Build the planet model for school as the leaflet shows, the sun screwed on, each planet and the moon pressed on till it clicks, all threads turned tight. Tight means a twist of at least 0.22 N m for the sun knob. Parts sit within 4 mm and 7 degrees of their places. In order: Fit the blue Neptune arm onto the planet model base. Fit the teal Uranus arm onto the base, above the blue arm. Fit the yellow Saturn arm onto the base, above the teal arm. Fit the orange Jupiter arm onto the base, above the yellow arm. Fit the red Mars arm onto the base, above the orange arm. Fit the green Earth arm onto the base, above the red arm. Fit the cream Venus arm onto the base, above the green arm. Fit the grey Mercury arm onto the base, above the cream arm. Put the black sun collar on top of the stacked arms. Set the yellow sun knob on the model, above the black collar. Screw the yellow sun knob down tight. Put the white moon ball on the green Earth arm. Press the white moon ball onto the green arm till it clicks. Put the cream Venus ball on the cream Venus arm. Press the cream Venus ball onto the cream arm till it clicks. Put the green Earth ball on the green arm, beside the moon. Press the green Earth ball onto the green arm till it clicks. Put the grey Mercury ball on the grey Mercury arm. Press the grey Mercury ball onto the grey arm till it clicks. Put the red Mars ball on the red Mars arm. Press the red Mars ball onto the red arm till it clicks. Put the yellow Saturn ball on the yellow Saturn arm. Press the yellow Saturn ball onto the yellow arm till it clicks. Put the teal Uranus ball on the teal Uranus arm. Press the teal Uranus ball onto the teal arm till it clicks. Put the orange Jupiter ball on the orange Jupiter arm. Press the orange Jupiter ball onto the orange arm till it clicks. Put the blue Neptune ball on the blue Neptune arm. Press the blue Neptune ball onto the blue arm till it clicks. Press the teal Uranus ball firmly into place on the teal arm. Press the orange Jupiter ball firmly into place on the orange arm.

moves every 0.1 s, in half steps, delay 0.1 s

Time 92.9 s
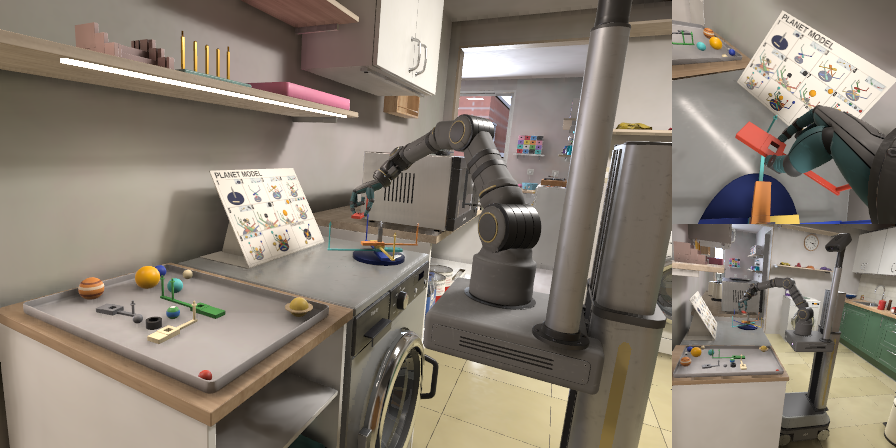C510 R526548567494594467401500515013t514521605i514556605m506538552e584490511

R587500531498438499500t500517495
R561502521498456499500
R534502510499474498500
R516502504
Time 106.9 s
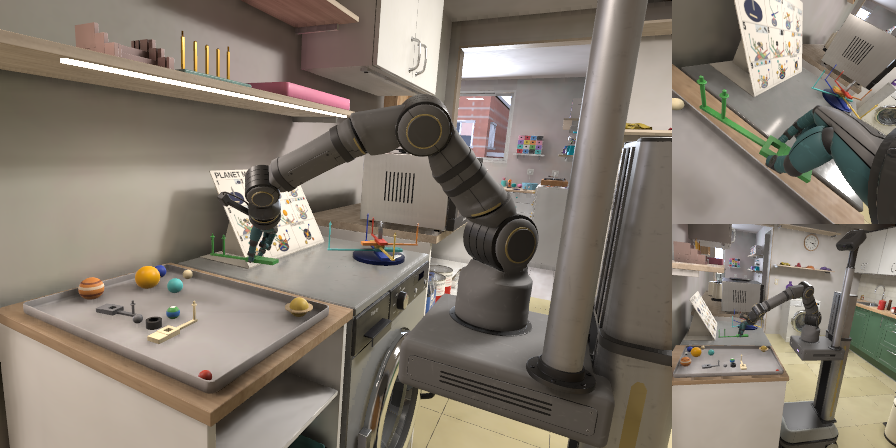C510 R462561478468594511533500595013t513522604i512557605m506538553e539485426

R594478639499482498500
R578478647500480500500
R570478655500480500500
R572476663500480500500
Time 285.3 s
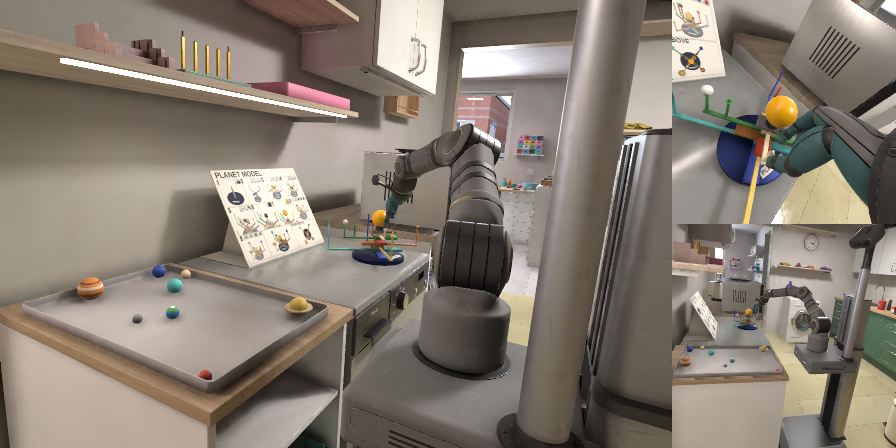C510 R541554555475597506522500597016t512519604i513559605m505536562e566498450

hold
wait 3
R500496500
R500490500
R502482499
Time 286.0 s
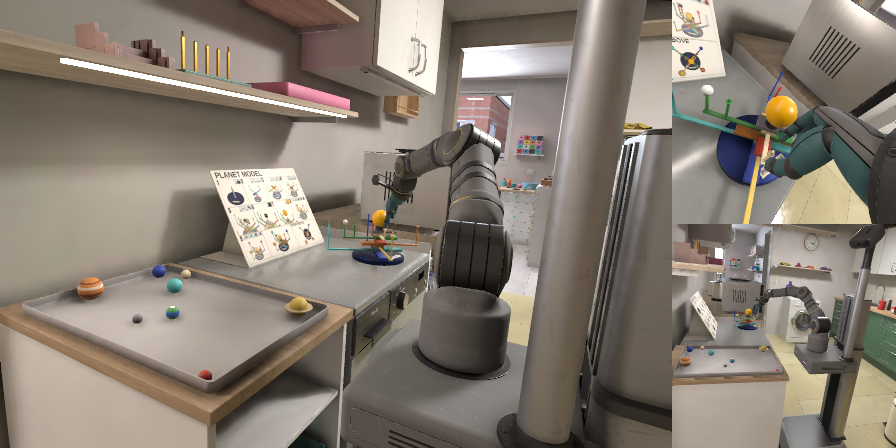C510 R541554555475597506522500597018t512518604i513561605m505536562e566498450

R502478499
R502474499
R502476501
R502482501498500501500
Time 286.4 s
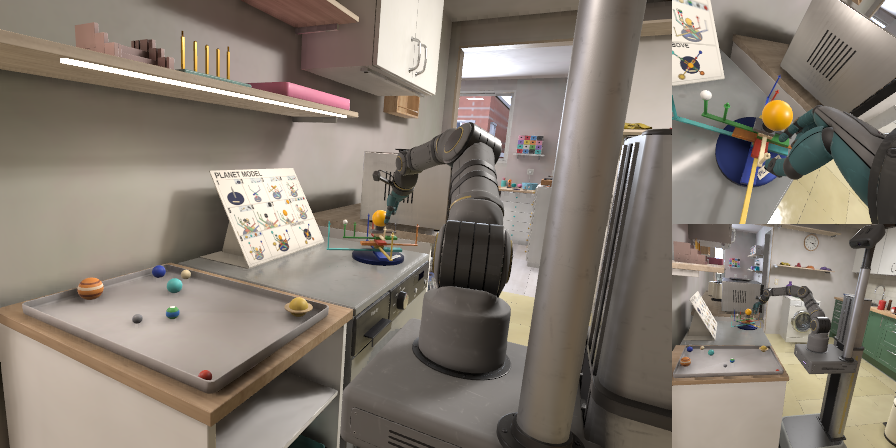C510 R542550555475597506522500597018t512518604i513561605m505536562e566497449

R502488499
R500494500
hold
hold
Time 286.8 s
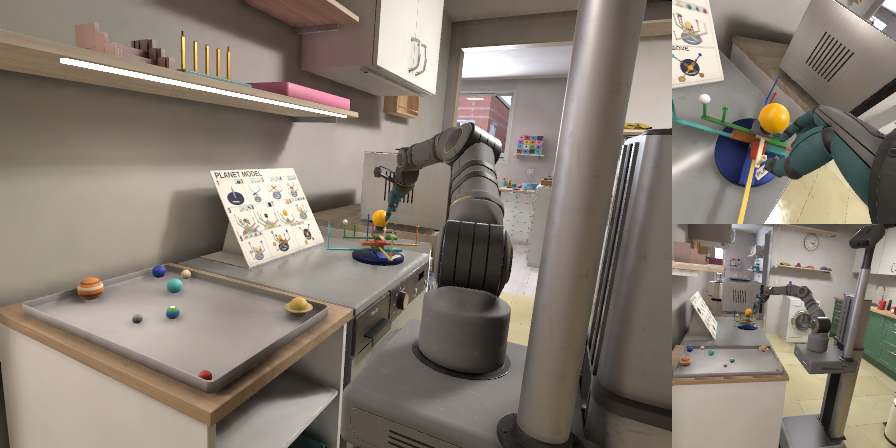C510 R542549555475597505522501597018t512518604i513561605m505536562e566498449

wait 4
R494502500
R489504499t501503500i500497500
R485506500t501505500i500495500
R485506500502500499500t500505500
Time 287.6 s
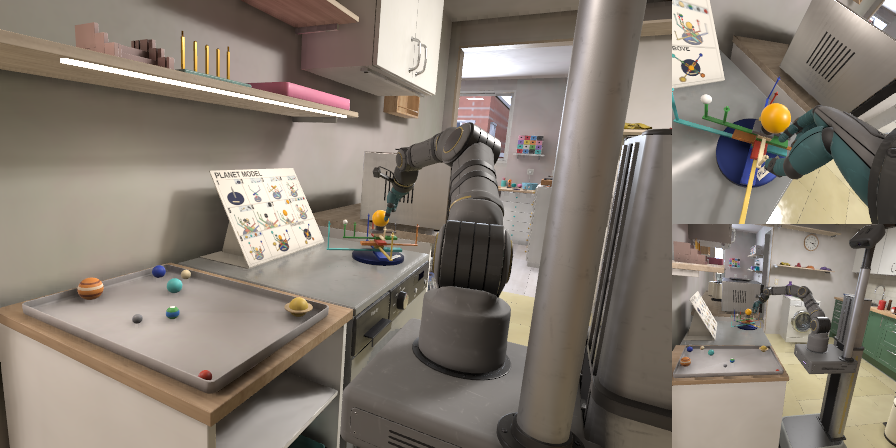C510 R541549554475597505522501597015t513520604i513559605m505536562e565498449

R489504499t500504500i500495500
Rt500504500i500495500
Ri500495500
Rt500503500i500495500
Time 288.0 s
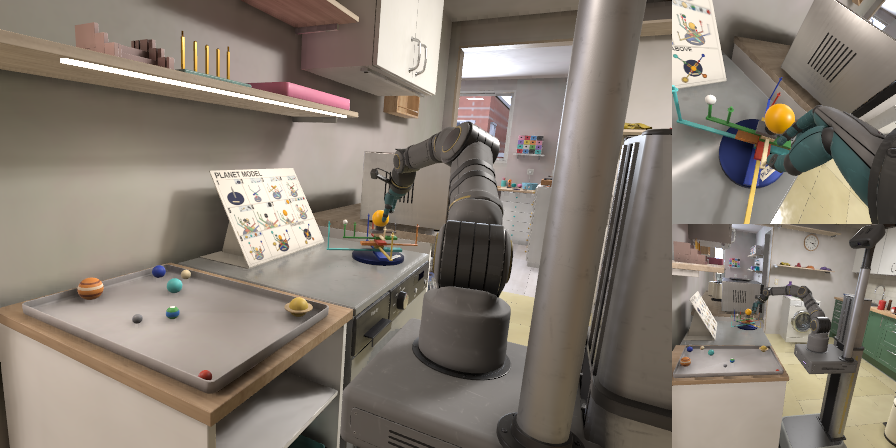C510 R540550554475597506523500597007t513525604i513553606m506536562e565497449

Rt500504500i501495500
Ri501494500
R498502501t500504500i501494500
R498506501t499504500i500494500
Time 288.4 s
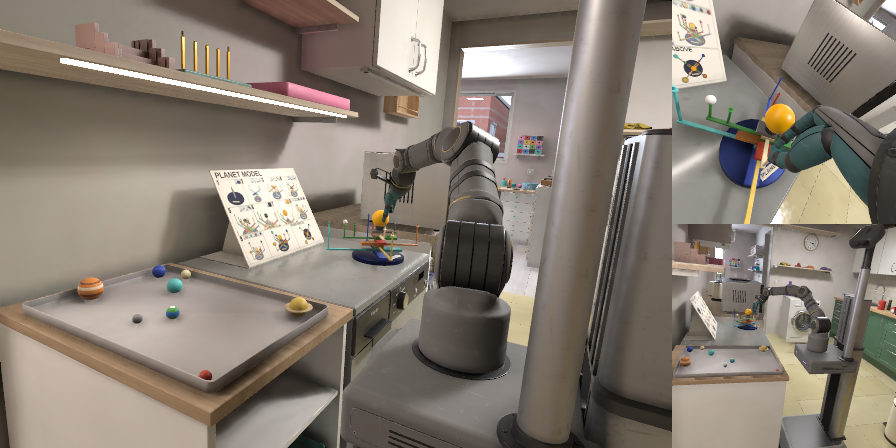C510 R540550554475597506522500597000t513529604i514547606m506536562e565497449

R500512500t499504500i500495499
R504514499t499504500
R504516501t500504500
R504516501t500505500
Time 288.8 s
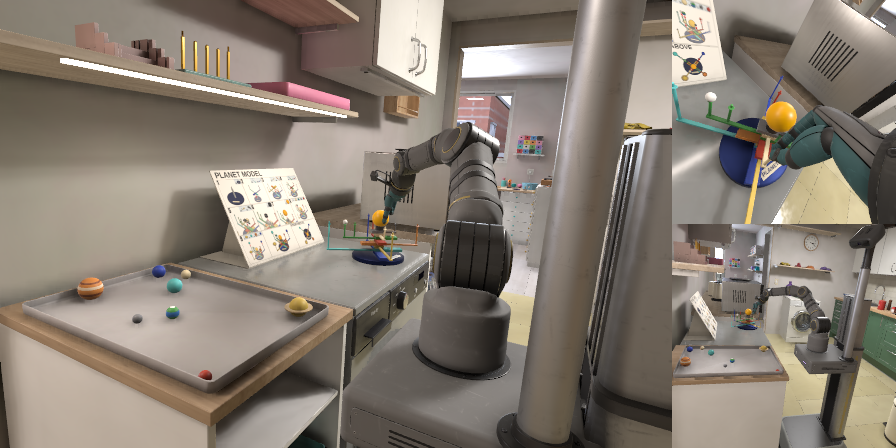C510 R540552554475597506522500597000t512532605i514541605m505536562e565498449

R502514501t501504499i501498500
R502510499i500499500m500500499
Rt501504498i501497499
Rt500505498i500495498m500500498
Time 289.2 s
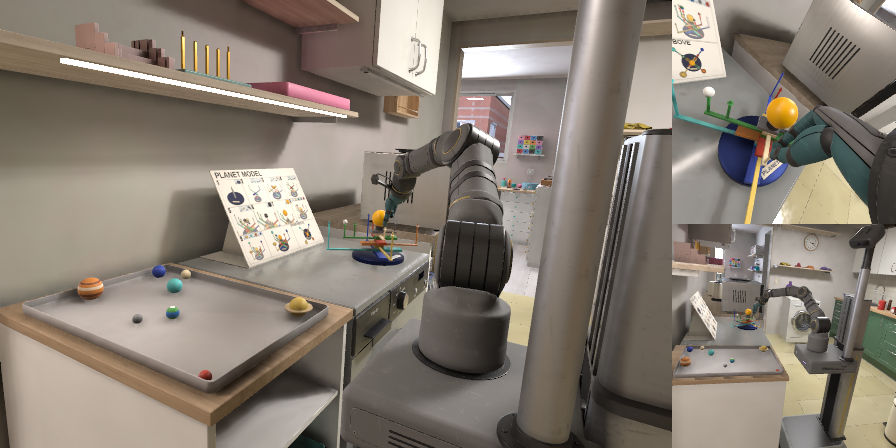C510 R541554554475597506522500597000t513533605i514542605m506536561e565498450

Rm500500498
Rt500504499i500497499m500500498
Rt501504499i500499500
Rt501503499i501500500m499500500
Rt501505498i501498499
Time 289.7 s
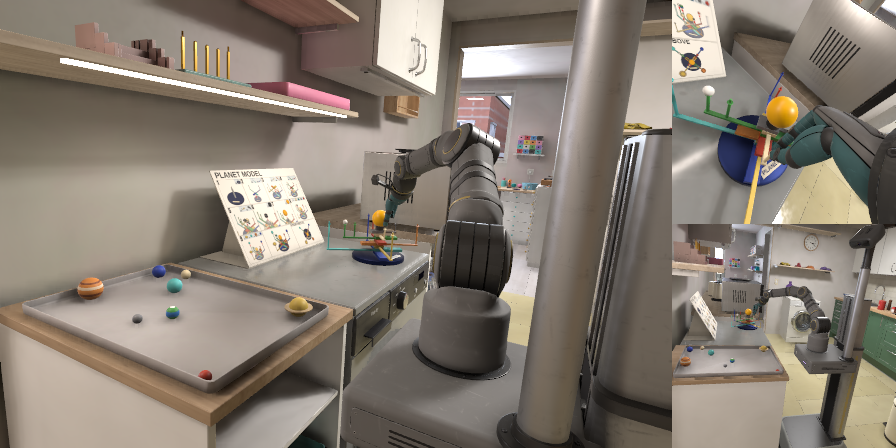C510 R541554554475597506522500597000t512532605i514541605m505536559e565498449

R498496501
R496488499t501502499i500502500m500500501
R486480495499496498500t500501500i499505501m501500502
R467470486498488494500t500494500i498513501m501500503
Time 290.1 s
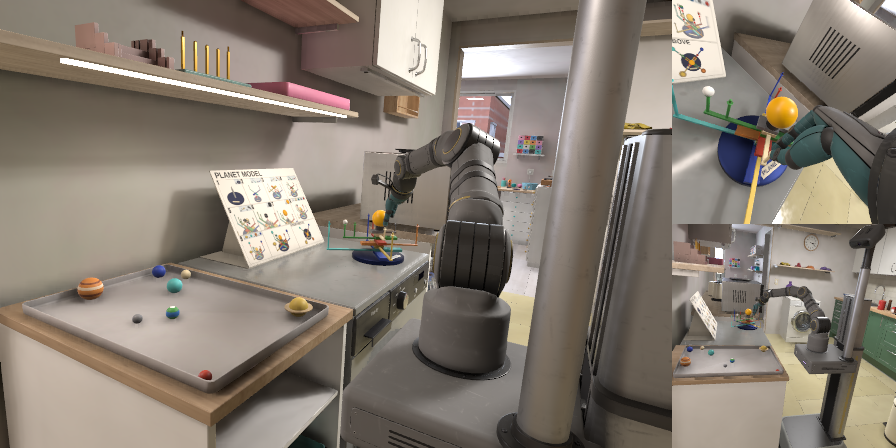C510 R541553554475597506522500597000t512531604i515540605m505536560e565498449

R440468475499480488500t500499500i499507501
R404472459497468482500t500495500i498510500m500500501
R374480446498460476500t500491500i499511500e463478487
R353488435499452473500t500488500i499513500
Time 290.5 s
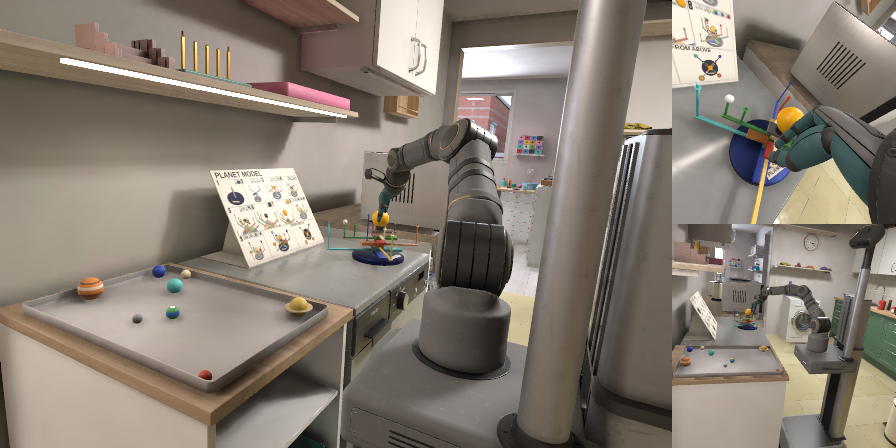C510 R531549550481598503511500599003t512528605i513551606m506536562e561494447

R341494430501448471500
R336498427503446470500
R336498425504446470500t501498500
R336500425506446469500
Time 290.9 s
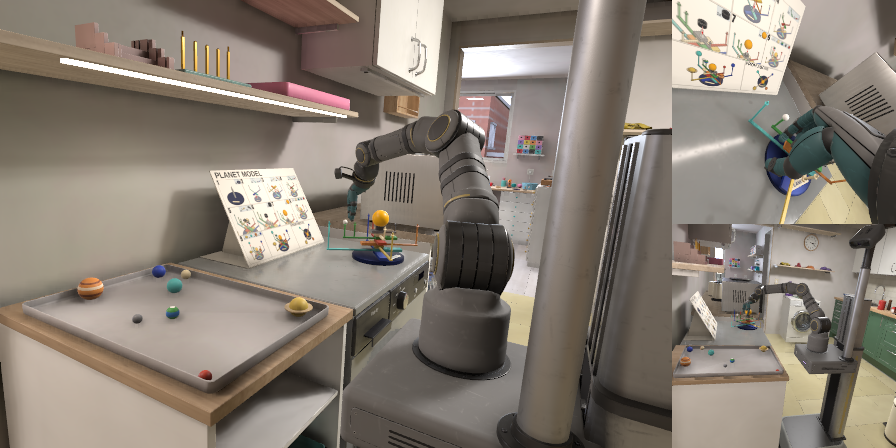C510 R507548539497600500483499599019t512518604i513562606m505536562e552492446

R336500425511444470500
R336500425513444470500
R337500423513444472500e429516498
R337500423516446473500e427522498
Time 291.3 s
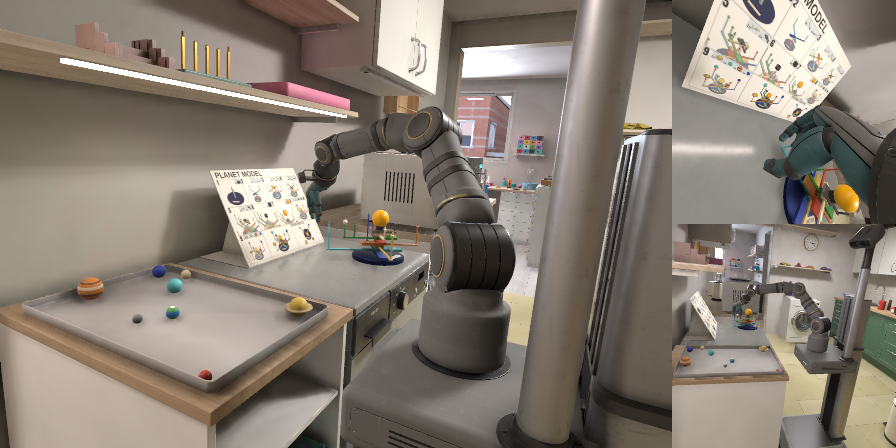C510 R481548528513599507454500589020t513517605i513562606m505536562e541493445

R339500422519446476500e425526497
R339502422521446478500
R339502422522446480500
R339502422524446479500
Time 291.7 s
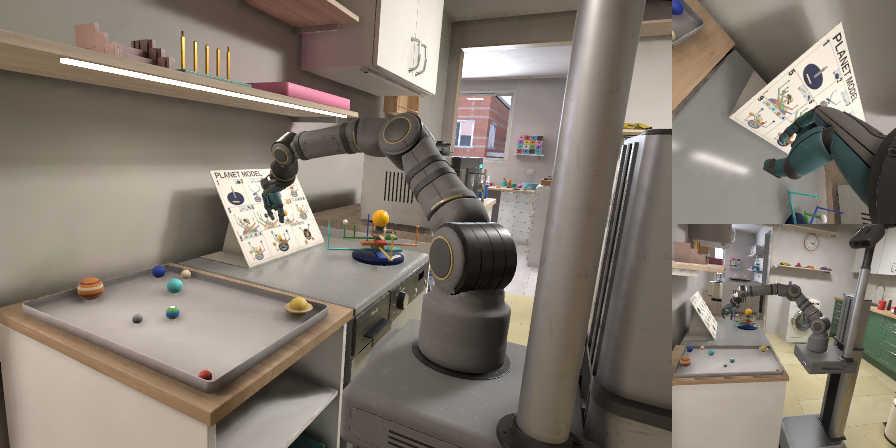C510 R456548516522595522430500571020t513517605i513562606m505536562e528497444

R343510423524446481500
R350524426525448485500
R360544431524450488500
R372570437524456490500
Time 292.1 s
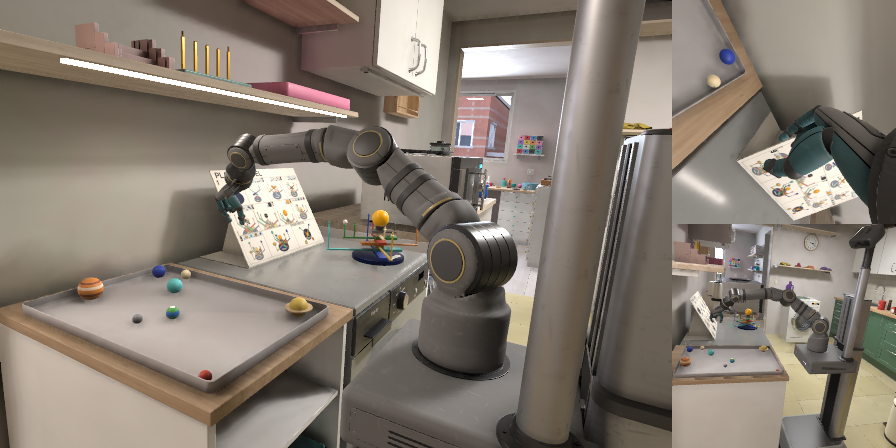C510 R431550505522589540412500548020t513517605i513562606m505536562e514506440

R388592445521460492500
R409600454517468495500
R431592466514476496500
R457572478510484499500
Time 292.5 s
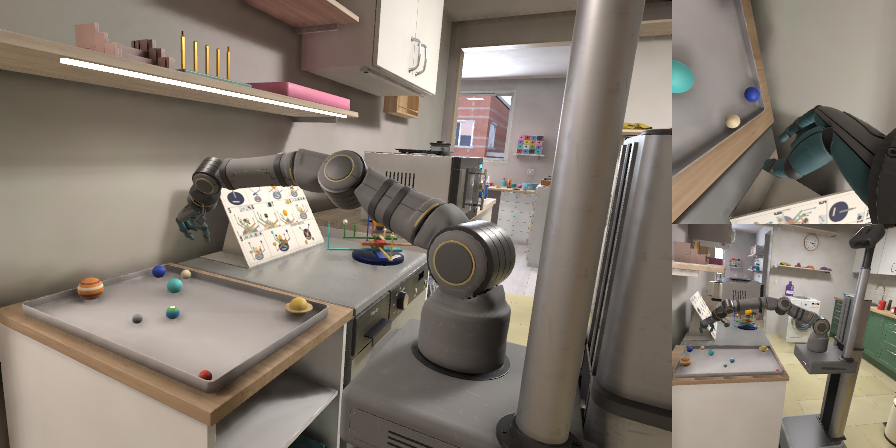C510 R414563496517583554404501529020t513517605i513562606m505536562e503518436

R474548488506490500500
R489526497
R496512499
hold
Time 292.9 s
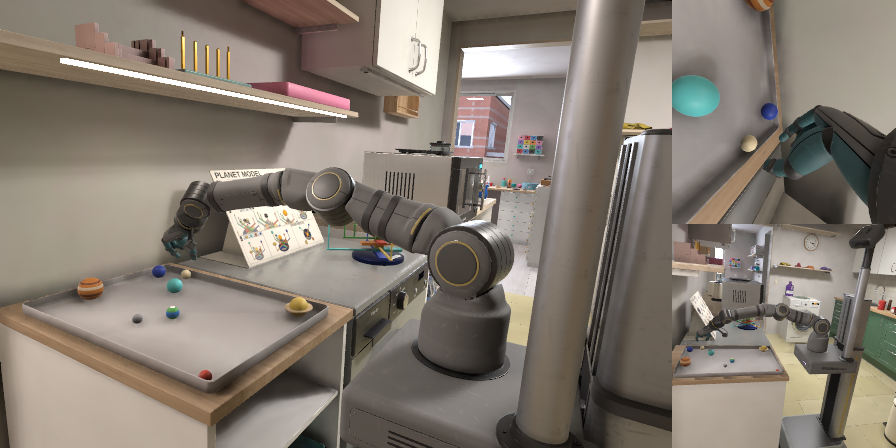C510 R409571494514581557403500523020t513517605i513562606m505536562e501522435

hold
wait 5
R502498501
hold
hold
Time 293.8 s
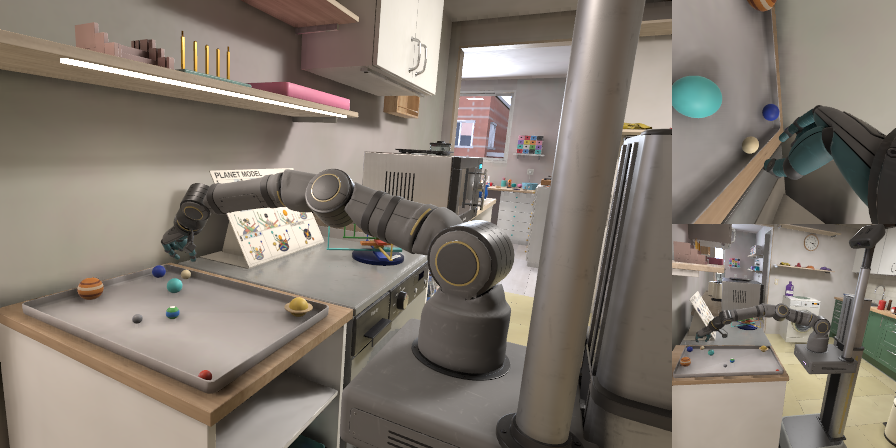C510 R409571494514581557403500523020t513517605i513562606m505536562e501522435

hold
R502506499
R502514499
R502528501
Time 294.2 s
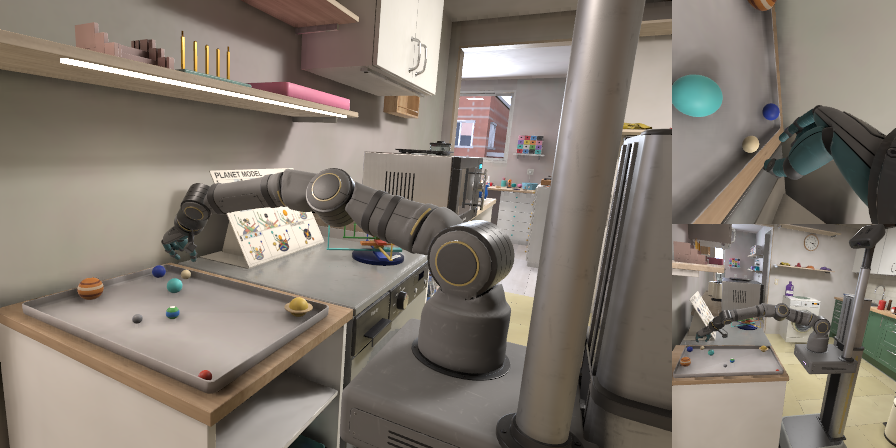C510 R409572494514581557403500523020t513517605i513562606m505536562e501522435

R502540501
R502544501
R501544502t500504500i500495500
R501534502t500506500i500493500
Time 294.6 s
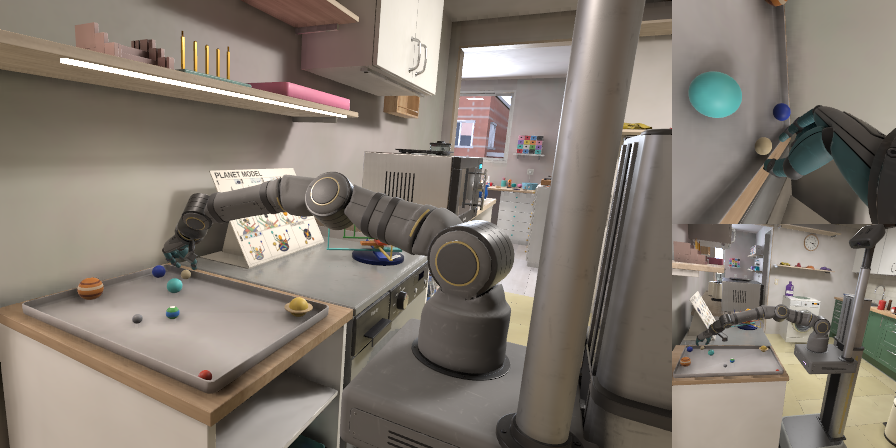C510 R410578495514581557403500523019t513518605i513561606m505536562e501524435

R501524502i500493500
Rt500505500i500493499
Rt500504500i501493500
Rt500502499i500495499
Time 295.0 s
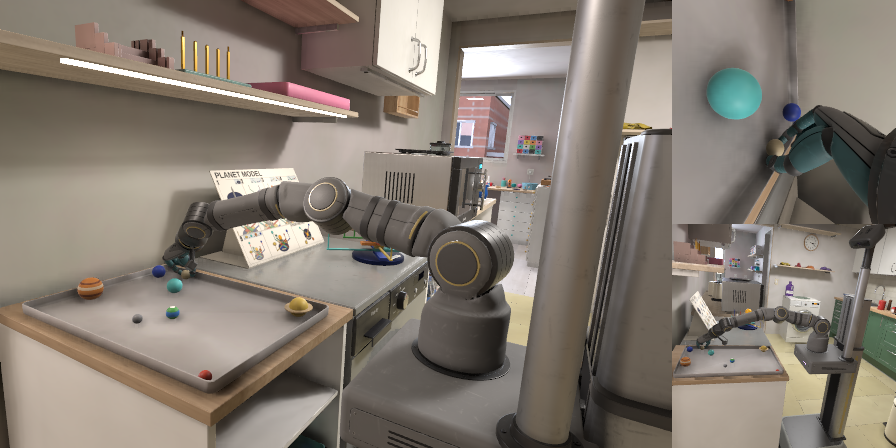C510 R409581495514581557403500523010t513523605i513555606m505536562e500526435

Rt500506498i501492497m500500498
Rt501508498i502490497m500500497
Rt501509498
Rt501510498i501491498m500500497
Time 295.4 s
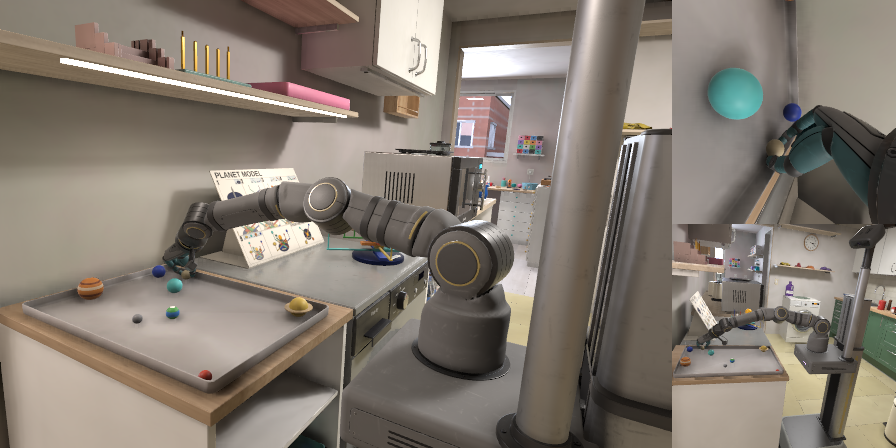C510 R410581495514581557403500523010t513522604i513553606m505536560e500526435

Rm500500497
hold
Rm500500497
R500494500t501510497
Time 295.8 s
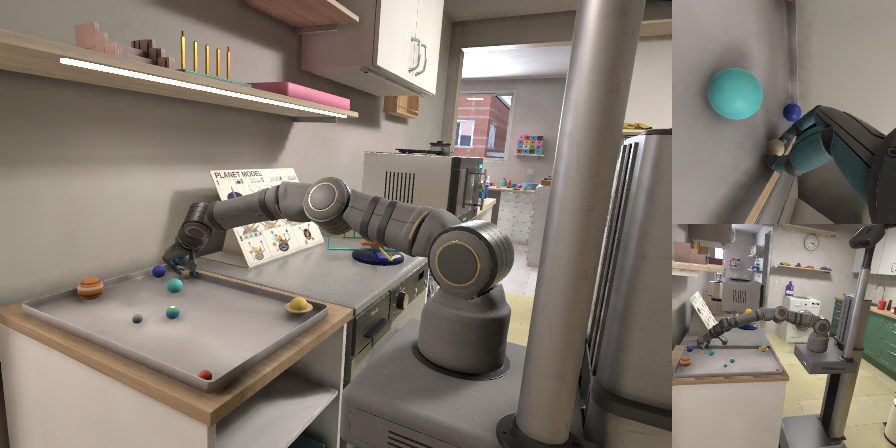C510 R410581495514581557403500523009t513523604i513553606m506537557e500526435

R500486500m500500497
R507468502
R517450508500502500500e518466514
R536438518500506500500i502490497m500501498
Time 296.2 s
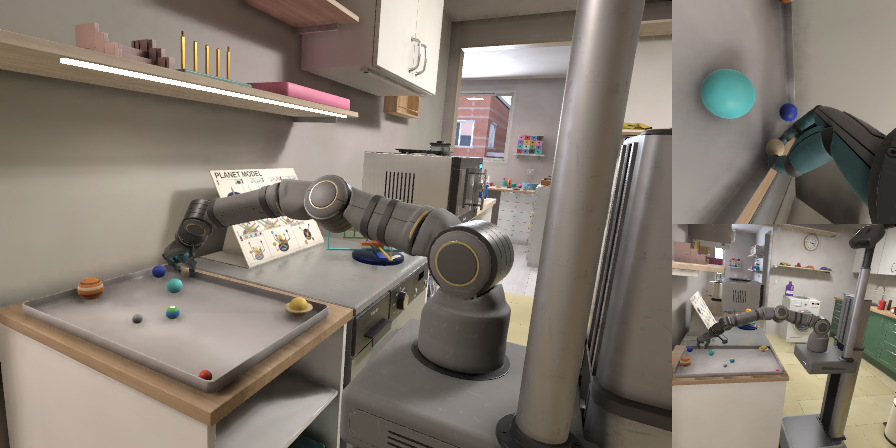C510 R410578495514581557403500523009t513523604i513553606m506537554e501523436

R561434529500512500500
R594440543500518500500
R623452559499524498500
R644462568498528499500
